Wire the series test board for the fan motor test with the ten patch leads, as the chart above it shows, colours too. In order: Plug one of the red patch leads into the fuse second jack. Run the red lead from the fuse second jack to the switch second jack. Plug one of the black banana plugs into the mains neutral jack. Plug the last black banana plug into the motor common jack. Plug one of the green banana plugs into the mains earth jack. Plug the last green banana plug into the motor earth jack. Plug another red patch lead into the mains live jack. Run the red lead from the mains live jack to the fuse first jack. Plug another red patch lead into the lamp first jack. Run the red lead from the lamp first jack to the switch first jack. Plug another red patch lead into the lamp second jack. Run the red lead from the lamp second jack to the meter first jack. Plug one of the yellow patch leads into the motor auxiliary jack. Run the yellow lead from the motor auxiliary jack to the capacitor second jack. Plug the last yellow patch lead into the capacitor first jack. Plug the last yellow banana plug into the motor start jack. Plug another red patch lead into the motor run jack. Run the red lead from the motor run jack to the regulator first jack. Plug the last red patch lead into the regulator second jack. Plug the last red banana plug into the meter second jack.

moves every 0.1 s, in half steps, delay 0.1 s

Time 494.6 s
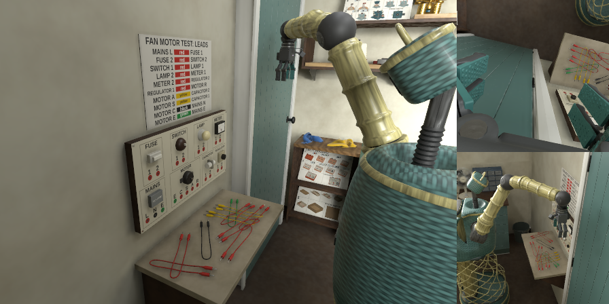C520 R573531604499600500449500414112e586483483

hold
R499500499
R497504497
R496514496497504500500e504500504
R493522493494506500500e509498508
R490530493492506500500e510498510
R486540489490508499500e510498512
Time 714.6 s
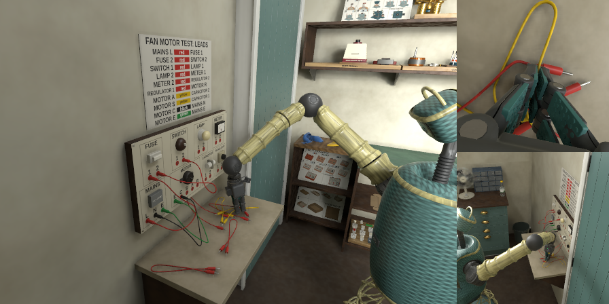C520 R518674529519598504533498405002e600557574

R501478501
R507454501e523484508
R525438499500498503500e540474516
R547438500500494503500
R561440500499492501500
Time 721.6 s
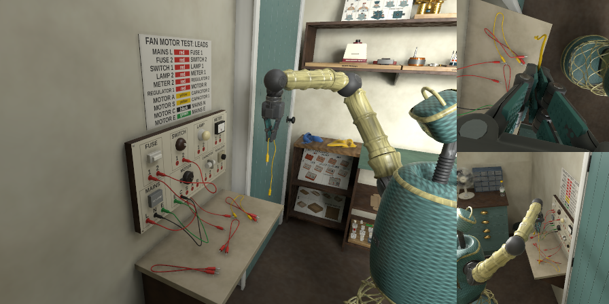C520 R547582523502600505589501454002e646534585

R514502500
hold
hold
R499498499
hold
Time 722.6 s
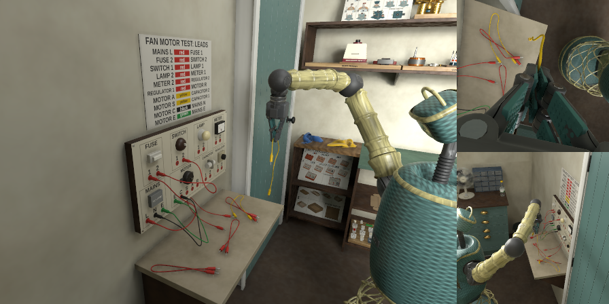C520 R552582523503600505589500454002e649534587

hold
hold
hold
hold
hold
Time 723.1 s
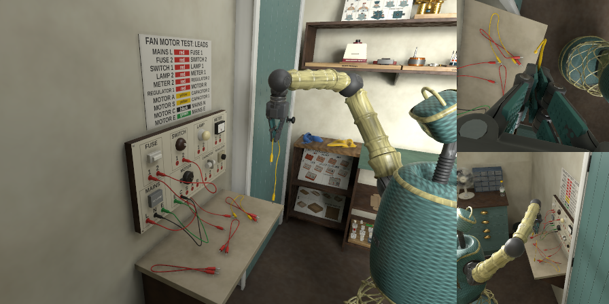C520 R552582523503600505589500454002e649534587

hold
hold
hold
hold
hold
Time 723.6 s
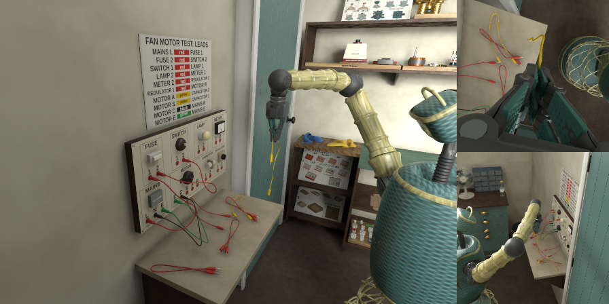C520 R552582523503600505589500454002e649534587

hold
hold
hold
hold
hold
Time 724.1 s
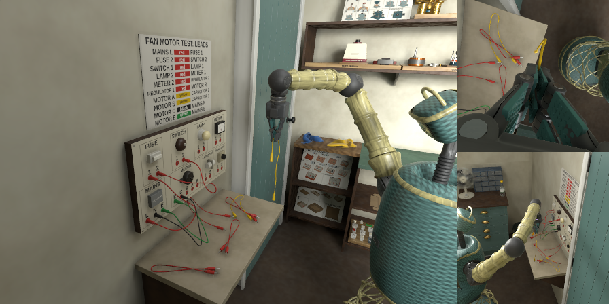C520 R552582523503600505589500454002e649534587

hold
hold
hold
hold
hold
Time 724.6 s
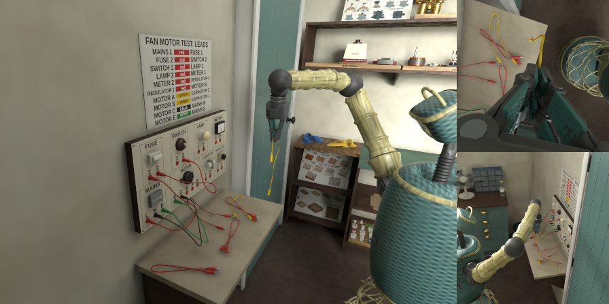C520 R552582523503600505589500454002e649534587

hold
hold
hold
hold
hold
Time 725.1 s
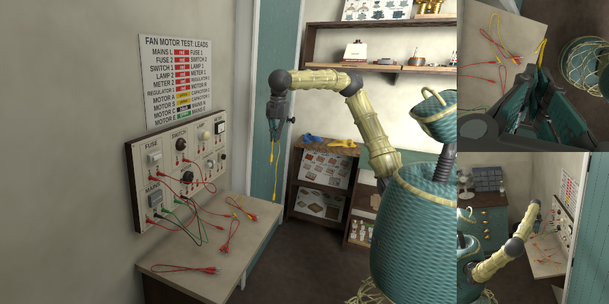C520 R552582523503600505589500454002e649534587

hold
hold
hold
hold
hold
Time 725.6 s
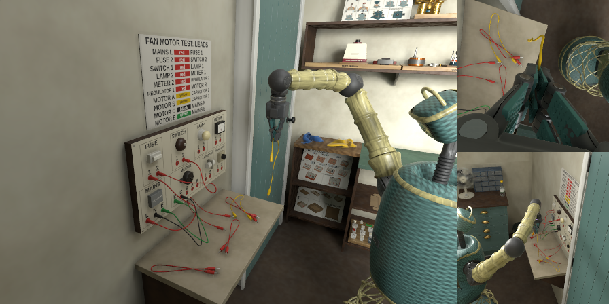C520 R552582523503600505589500454002e649534587

hold
hold
hold
hold
hold
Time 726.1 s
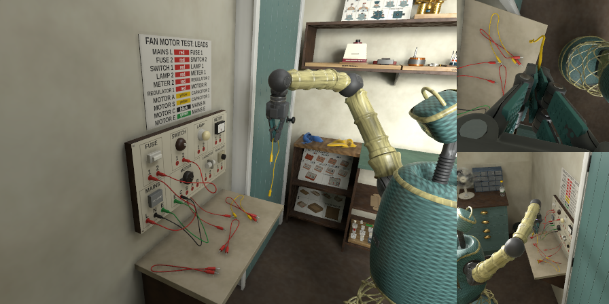C520 R552582523503600505589500454002e649534587

hold
hold
hold
hold
hold
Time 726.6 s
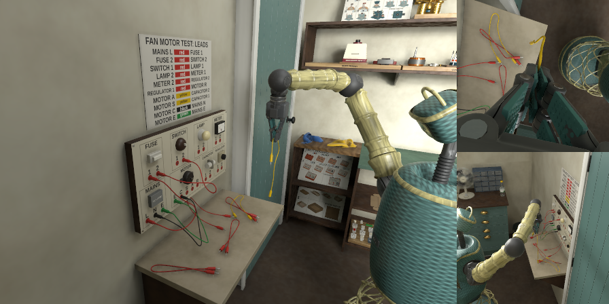C520 R552582523503600505589500454002e649534587

hold
hold
hold
hold
hold
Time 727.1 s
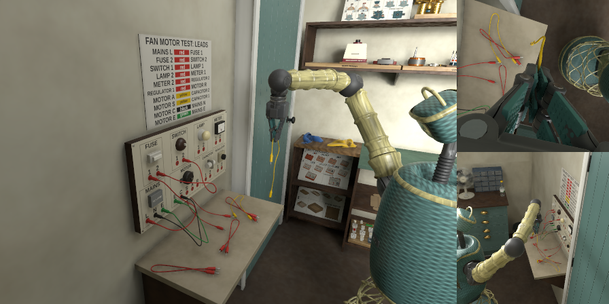C520 R552582523503600505589500454002e649534587

hold
hold
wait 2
R504524496
R507552490
R505574480500498500500
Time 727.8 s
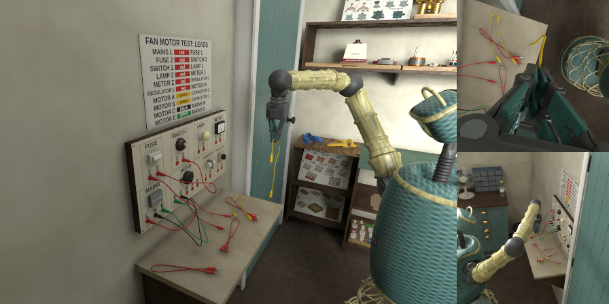C520 R552584523503600505589500454002e649535588

R499584469e476512502
R486578451e457506487
R470566436e444496466
R462554426499502501500e438492452
R460548423499504501500e436492445
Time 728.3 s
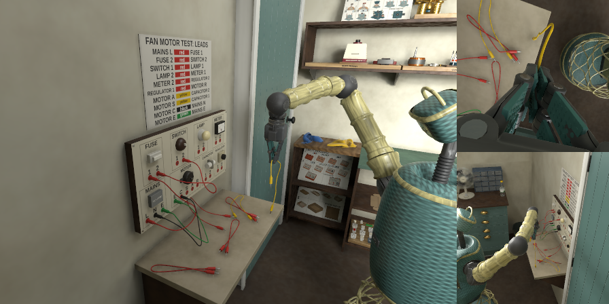C520 R550604512503600506589500455002e640536584

R458544422e433494440
R454542421499502501500e434498438
R454542421499504501500e434502435
R455546422497504500500e436504437
R455548425497504500500e436508437
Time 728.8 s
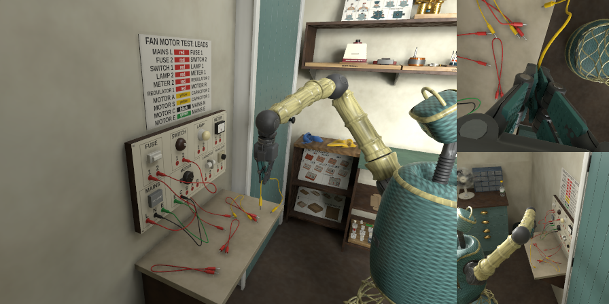C520 R538617491503600506588500452002e622534567

R454550426499506501500e437512435
R455554428499508501500e439516437
R455556431499506501500e439520437
R454558435499506501500e442524437
R454560435499508501500e442528437
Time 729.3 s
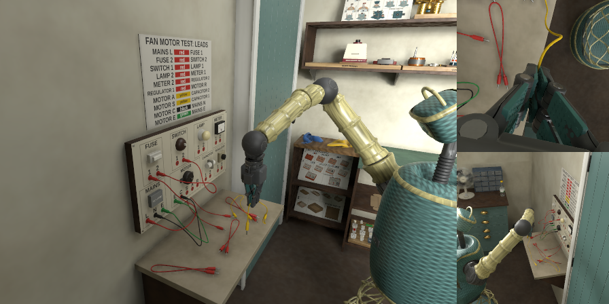C520 R526631471504600505585499447002e604538549

R454564438499508501500e443532438
R456568442500506503500e446536441
R463576457500498503500
R477584475499484501500
R496590499499466501500
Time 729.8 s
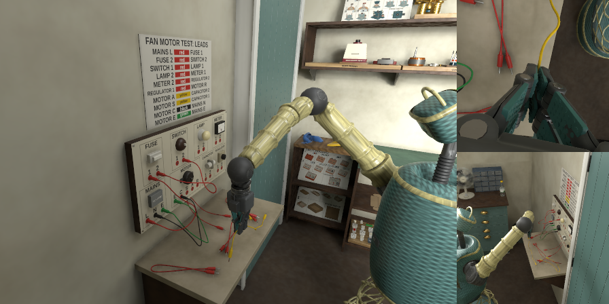C520 R514650456504600506583500444002e589548533

R510590515500454503500e472540526
R512574517500456503500
R506552508499468501520
R503526503500482500500
hold
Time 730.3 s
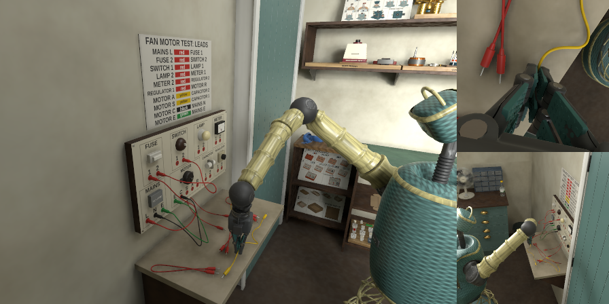C520 R515671458501600506597501475004e582557536

hold
R501500499
hold
hold
hold
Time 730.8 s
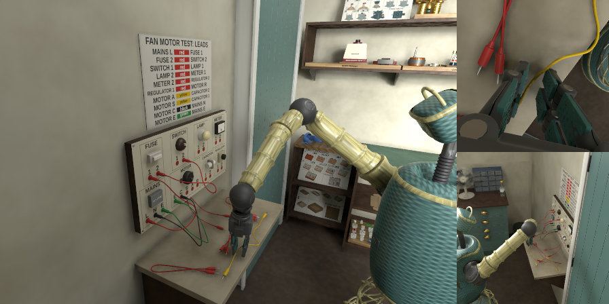C520 R515672458501600506597501478022e581558536

hold
hold
hold
R501470501500502500500
R504438507500506500500
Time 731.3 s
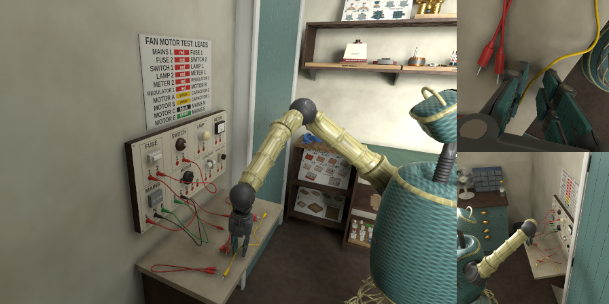C520 R515672458501600506597501478022e581558536

R516412518496524502500e543456527
R528406529494540500500e556448539
R529418530494542500500e555452532
R523442522497534500500e543464521
R512472511500520500500
